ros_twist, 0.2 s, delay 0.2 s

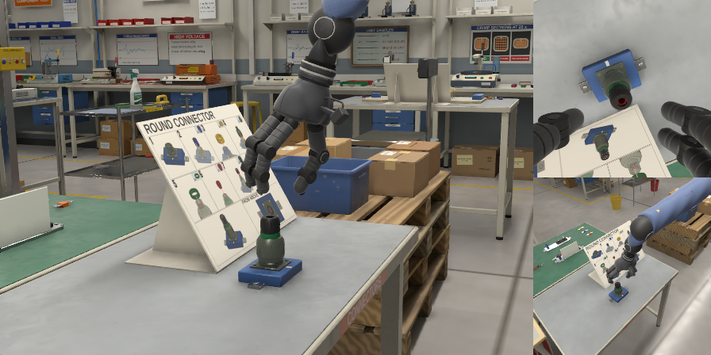R 687 27 1020, 30 13 -95, 25 95 20, 79, tips 0 -52 177, 15 50 178, -15 50 178. Camera 80 1022 1246, 53 -83 -19, -84 -54 -2

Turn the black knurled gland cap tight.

twist: {linear: {x: -0.087, y: -0.037, z: 0.076}, angular: {x: -0.15, y: -0.82, z: 0.69}}
gripper: {position: 0.080}
thumb: {thumb_x: 0.000, thumb_y: 0.000, thumb_z: 0.000}
index: {index_x: 0.000, index_y: 0.000, index_z: 0.000}
middle: {middle_x: 0.000, middle_y: 0.000, middle_z: 0.000}
